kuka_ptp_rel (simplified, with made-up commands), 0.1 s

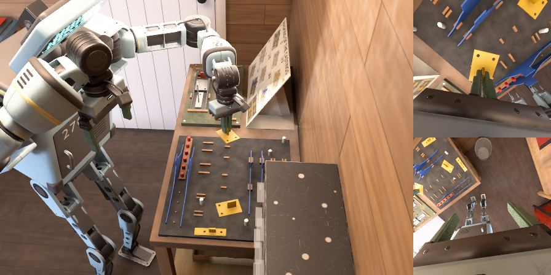R joints 139 33 -83 89 -57 115 -115, 396 -171 490, 0 0 -100, 0 -100 0, 110. L joints 95 54 -84 103 -92 85 16, 472 272 145, 3 -9 -100, -55 -83 6, 5. Torso joints 495. Base. Camera 932 -653 1124, -36 61 -70, 88 47 -5

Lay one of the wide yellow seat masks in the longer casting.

L: PTP_REL {A1 0.33, A2 3.38, A3 0.75, A4 1.39, A5 0.95, A6 1.04, A7 -3.88}
L: GRIP(0.0)
